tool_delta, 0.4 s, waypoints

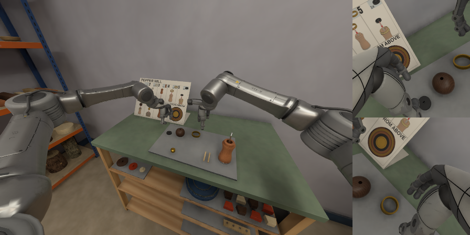R 137 347 539, 0 100 -2, 12 1 99, 59, tips 12 13 134, 26 88 135, 7 89 136, -11 43 71. L -47 364 586, 20 98 -7, -45 2 -89, 24, tips 15 -22 122, 17 -79 124, 7 -47 80, -11 -43 71. Base. Head 17 30. Camera 461, 0 50 87, 100 0 0

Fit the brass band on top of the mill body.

R521528563499500500501t500500500i499499500m500499500r500500500 L500500500500500500499t500500500i501499500m500500499r500500500 B500500500
